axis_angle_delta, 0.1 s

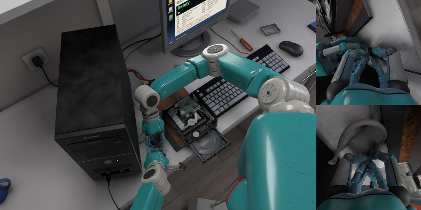R 399 -253 20, -15 38 -91, -85 41 32, 7, tips 0 -13 121, 16 0 122, 0 8 118, -16 0 122. L 391 -211 30, 15 -70 -69, -74 39 -55, 11, tips 0 20 122, 6 0 117, 0 -5 116, -18 0 122. Camera 269 138 937, 14 -52 -84, -99 -16 -7

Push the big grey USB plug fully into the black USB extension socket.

right position: 0.0 0.2 0.1; gripper: 0.4; thumb: 0.0 0.4 -0.2; index: -1.0 0.0 -0.4; middle: 0.0 0.0 0.0; ring: 1.0 0.0 -0.5
left position: 0.0 0.0 0.0; rotation: -0.43 0.03 0.90 0.1; gripper: 0.0; thumb: -0.1 -1.7 -0.9; index: -1.1 0.0 -0.8; middle: 0.0 0.9 -0.7; ring: 2.4 -0.6 -1.5
